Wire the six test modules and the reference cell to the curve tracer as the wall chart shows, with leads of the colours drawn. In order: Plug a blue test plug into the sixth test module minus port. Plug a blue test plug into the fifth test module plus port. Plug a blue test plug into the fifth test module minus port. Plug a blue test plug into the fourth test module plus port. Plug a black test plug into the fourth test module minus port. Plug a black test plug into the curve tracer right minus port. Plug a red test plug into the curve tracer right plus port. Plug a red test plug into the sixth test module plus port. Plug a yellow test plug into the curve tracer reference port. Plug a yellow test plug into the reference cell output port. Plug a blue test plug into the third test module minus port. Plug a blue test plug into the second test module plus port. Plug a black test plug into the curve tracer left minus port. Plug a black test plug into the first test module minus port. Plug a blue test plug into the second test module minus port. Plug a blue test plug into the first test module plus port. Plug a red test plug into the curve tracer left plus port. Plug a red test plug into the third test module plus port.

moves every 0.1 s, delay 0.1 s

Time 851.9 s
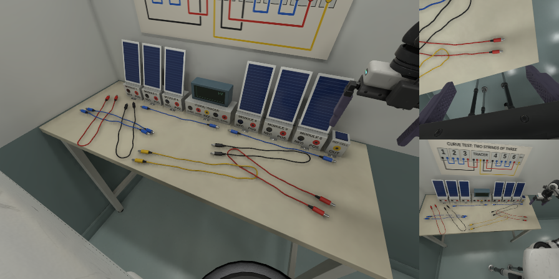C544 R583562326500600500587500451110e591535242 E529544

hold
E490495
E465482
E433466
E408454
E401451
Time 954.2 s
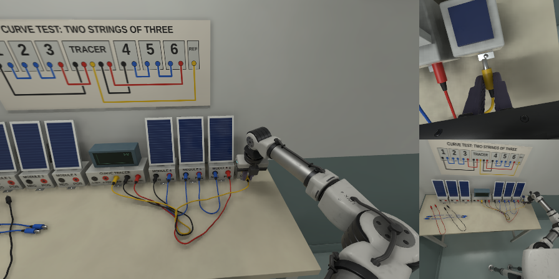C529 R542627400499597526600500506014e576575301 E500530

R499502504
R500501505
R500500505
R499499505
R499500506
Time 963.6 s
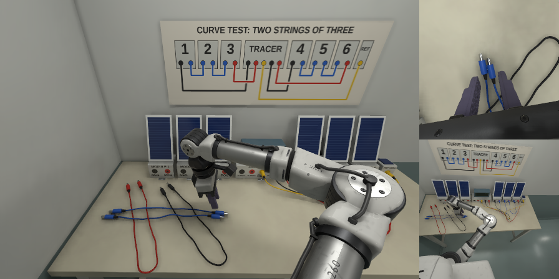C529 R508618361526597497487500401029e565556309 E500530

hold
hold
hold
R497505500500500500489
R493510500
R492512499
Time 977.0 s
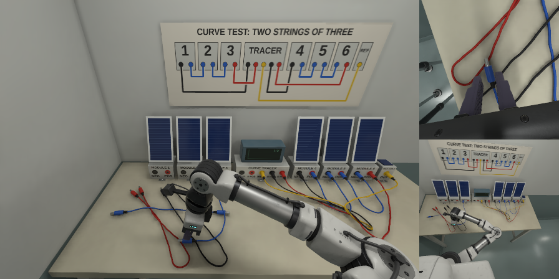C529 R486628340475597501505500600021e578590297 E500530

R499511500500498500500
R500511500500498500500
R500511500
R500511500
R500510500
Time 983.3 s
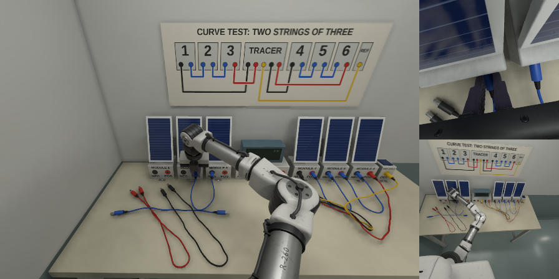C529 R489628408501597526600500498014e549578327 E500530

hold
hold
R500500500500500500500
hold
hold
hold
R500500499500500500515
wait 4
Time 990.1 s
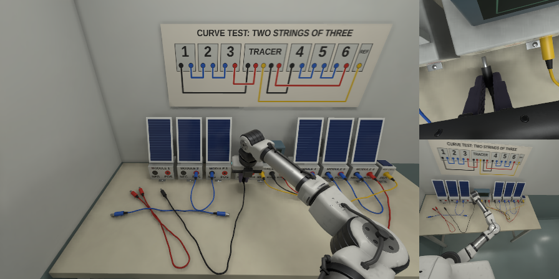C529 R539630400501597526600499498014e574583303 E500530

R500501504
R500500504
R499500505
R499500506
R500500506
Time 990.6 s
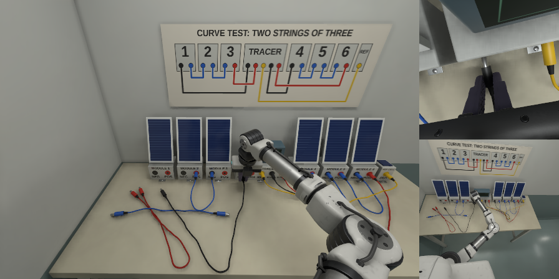C529 R538630402501597526600499498014e573583305 E500530

R500500507
R500500507
R500500507
R500500508
R500500509
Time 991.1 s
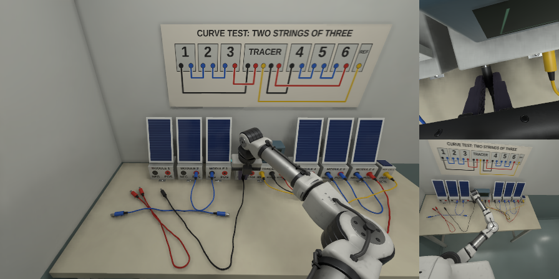C529 R539630405501597525600500498014e571583308 E500530

R500500510
R500500508
hold
R500501505
R500501502
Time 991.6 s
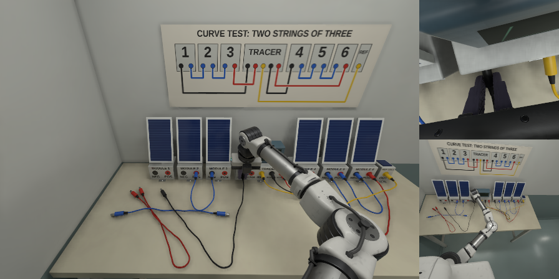C529 R539630406501597524600499498014e570583308 E500530

R500501500e504498495
R500500498
hold
hold
R499500498500500500515
hold
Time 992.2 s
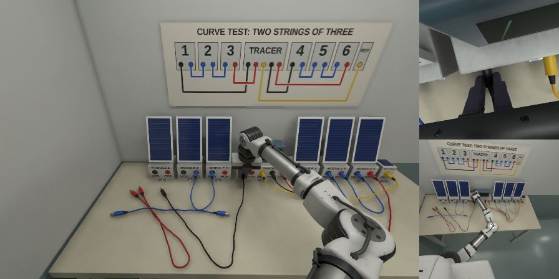C529 R539630405501597526600499498014e572581307 E500530

hold
R500500498
hold
hold
hold
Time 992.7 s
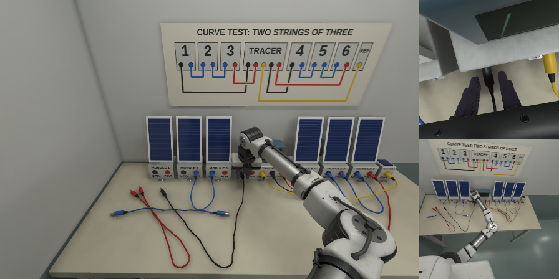C529 R539630405501597526600499498029e572582307 E500530

R498490498
R495478496
R479474492500497500500
R460478489499493500500e493487508
R444487488499490500500e490491511
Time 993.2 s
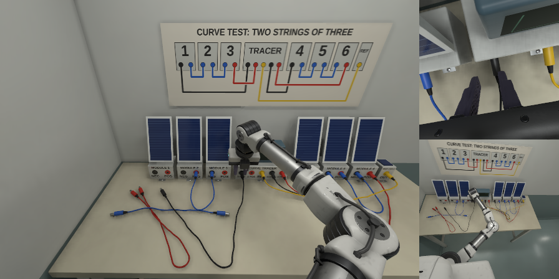C529 R530620402500597526600500503029e571577308 E500530

R438495488500489500500e487495514
R435500488500488501500e483499518
R435501488500487500500e479500521
R434500488500487500500e477498521
R435501488500486500500e473499523
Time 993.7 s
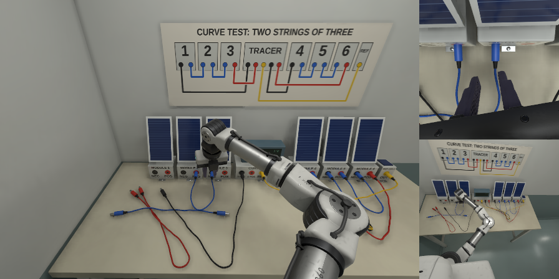C529 R497619396494597526597499524029e561575317 E500530

R435500488499486501500e471501523
R435500488500487501500e470499522
R440505489500488500500e468500521
R446509490500488500500e470503518
R459513493500489501500
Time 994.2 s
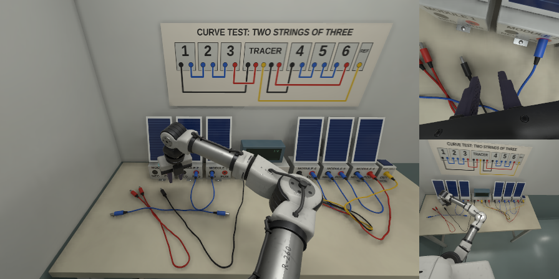C529 R465620391489597523589499546029e546575328 E500530

R472514495500490501500
R486511497500494500500
R495505499500497500500
hold
hold
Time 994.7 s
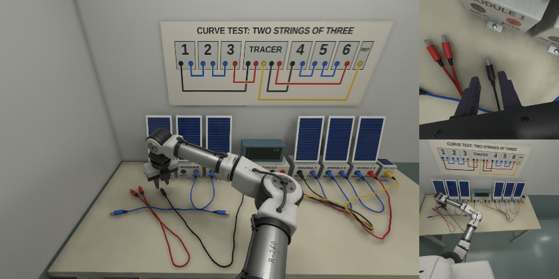C529 R457625389486597521584500555029e542578331 E500530

R500499500
hold
hold
R500499501
hold
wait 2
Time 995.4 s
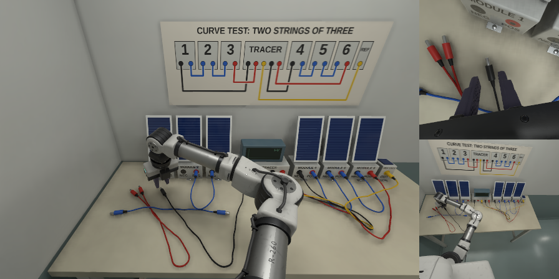C529 R457624390486597522584500555029e541578331 E500530

R500510500
R500519501500499500500
R500525501
R500524501e501511499
R500519500e501507499
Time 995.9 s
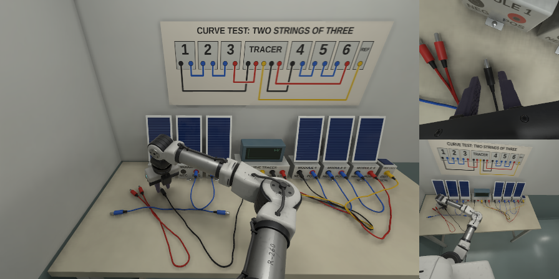C529 R457634390486597521583500556029e542583330 E500530

R500512500e501505499
R500507500e500503500
hold
hold
R500499500500500500471
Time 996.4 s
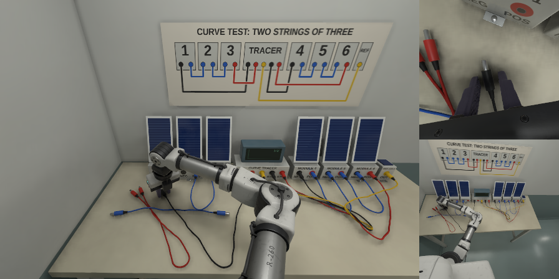C529 R457637390486597521583500556029e542584330 E500530

hold
hold
hold
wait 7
R501501500
hold
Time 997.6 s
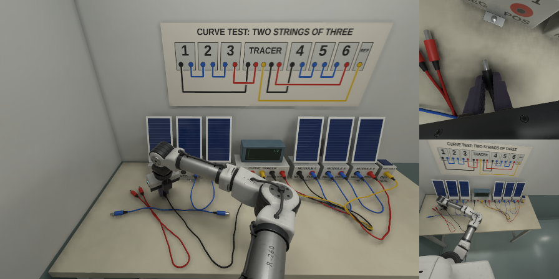C529 R457637390486597521583500556014e542584330 E500530

hold
R498490501500501500500
R496478503500504500500
R492465506500514500500
R488461510500524500500e479473509
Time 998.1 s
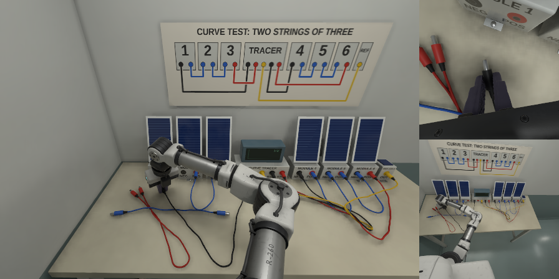C529 R456629391488597523588500548014e539581332 E500530

R478469516500531500500
R471482521500532500500
R473502521500527500500
R482517518500520500500
R492523512501510500500
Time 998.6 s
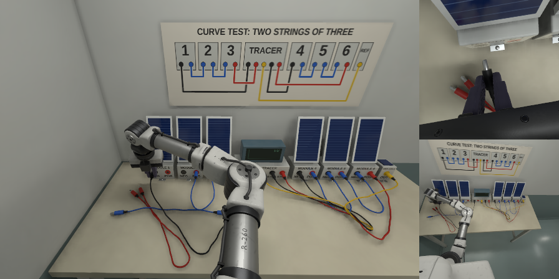C529 R444624401500597525600500501014e520575338 E500530

R497519506501503500500
R500511502
hold
hold
hold
R500500501
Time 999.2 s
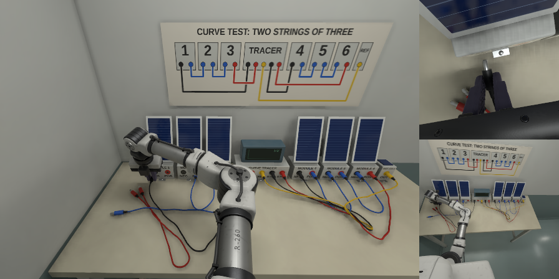C529 R444629402501597526600500498014e519578338 E500530

R500500503
R499500504e496496501
R499500505
R500500505
R501501505
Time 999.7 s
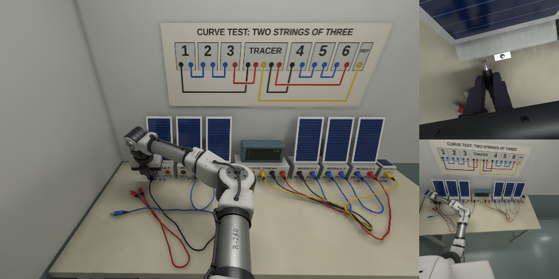C529 R443629404501597526600500498014e517577338 E500530

R501500506
R500500506
R500500506
R500500507
R500500508
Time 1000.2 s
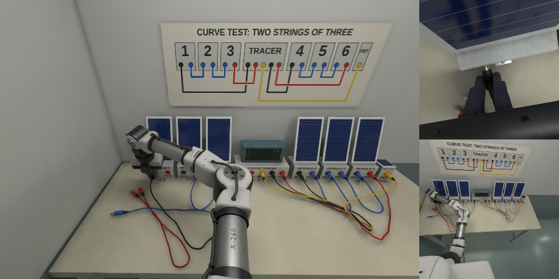C529 R444629407501597525600500498014e515577339 E500530

R500500508
R500500509
R500500511
hold
hold
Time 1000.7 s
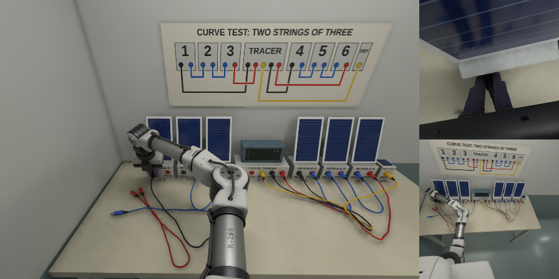C529 R444629409501597524600499498014e514578339 E500530

R500500505
R500500502
R500500500
R500500498
hold
hold
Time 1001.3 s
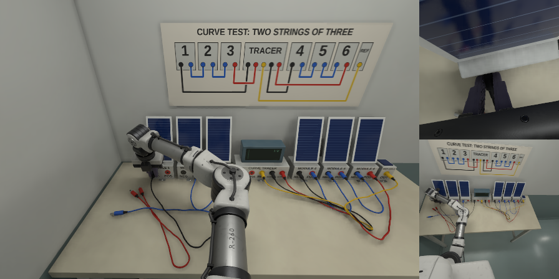C529 R444629408500596526600500498014e515578339 E500530

R500500498499500500515
hold
hold
hold
R501499500
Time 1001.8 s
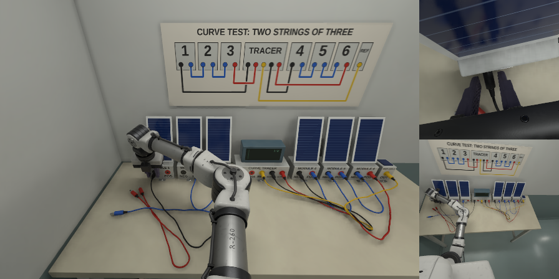C529 R444629408500597526600500498029e515578339 E500530

R502490499500501500500
R504479495500502500500e506487498
R517475486500510500500e518485496
R534479476500519500500e532487493
R548488471500527500500e543492489
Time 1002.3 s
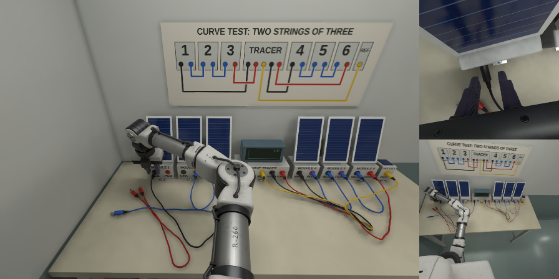C529 R449621404503597526599500489029e523573337 E500530

R554496468499531500500e545496486
R557500467499534500500e544498484
R557501466499536499500e542501482
R557500467499537499500e540497480
R557501467499538500500e539485476
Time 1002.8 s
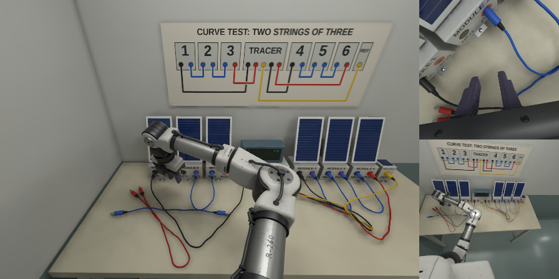C529 R476619387516597520577500436029e545571328 E500530

R558501467499538500500e539474471
R557501466499537500500e537474468
R553504469499535500500e533485470
R547510473499534500500e528497474
R536514479499532500500e520501481
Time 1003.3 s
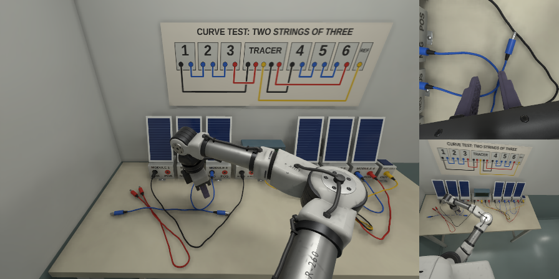C529 R502619372525597508529501404029e561562316 E500530

R524516486499528500500e511494487
R513511492499518499500e503490494
Re500493498
R500500500500501500500
R500500500
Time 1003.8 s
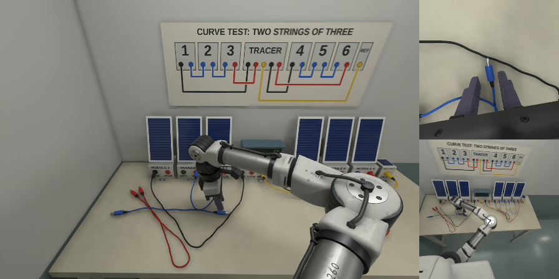C529 R513625365526597497489500401029e567560309 E500530

R500501500500500500496
R500503500
R500507500500501500500
R500510500
R500510501500501500500
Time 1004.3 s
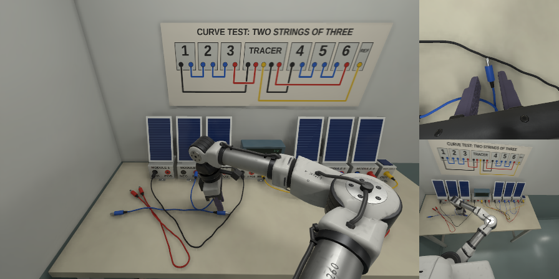C529 R513627365526597497489500401025e567562310 E500530

R500509501500502500500
R500510500
R501510500500501500500
R501510500
R500510500e499501501
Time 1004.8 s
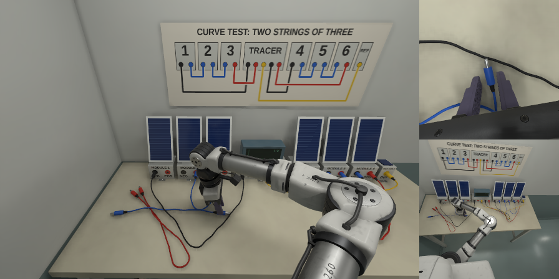C529 R514632365526597496486500401025e567565310 E500530

R499510500
R500509500
R500508500
R500505500
R500502501
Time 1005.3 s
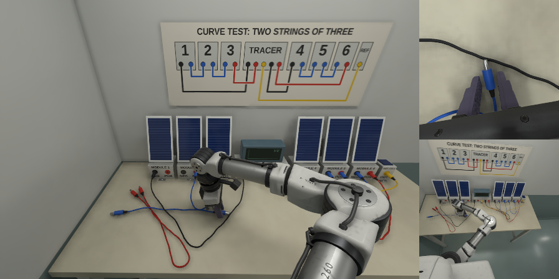C529 R513637365526597496486500401025e566566311 E500530

hold
R500500500500501500475
hold
hold
hold
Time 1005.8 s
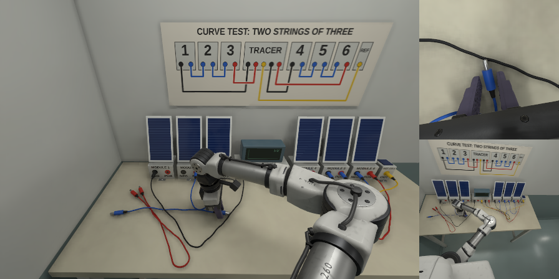C529 R513637365526597496486500401015e566566311 E500530

hold
hold
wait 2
R498489502500498500500
R496477504500494500500
R494468506500485500500
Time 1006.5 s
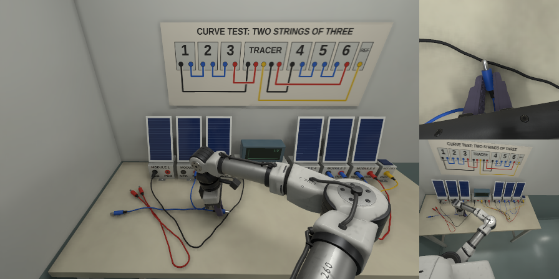C529 R512633366526597497489500401014e566564311 E500530

R490467508500476500500e496482499
R483471515500470500500e490483505
R475477521500467500500
R470486526500464500500
R468494528501463500500
